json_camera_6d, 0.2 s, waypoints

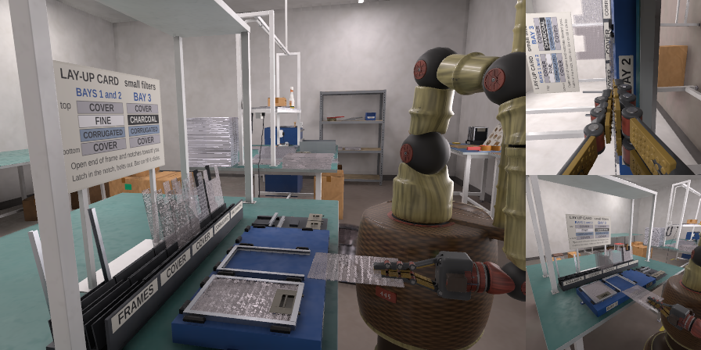R 272 216 790, -96 -1 27, 4 99 17, 0. Base. Camera 1152, -2 -98 -17
{"arm": {"position": [0.272, 0.216, 0.790], "rotation": [0.271, -0.172, 0.947, 0.036, 0.985, 0.169], "gripper": 0.000}, "base": [0.000, 0.000, 0.000]}

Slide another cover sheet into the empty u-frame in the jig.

{"arm": {"position": [0.265, 0.217, 0.791], "rotation": [0.269, -0.172, 0.948, 0.037, 0.985, 0.168], "gripper": 0.000}, "base": [0.000, 0.000, 0.000]}
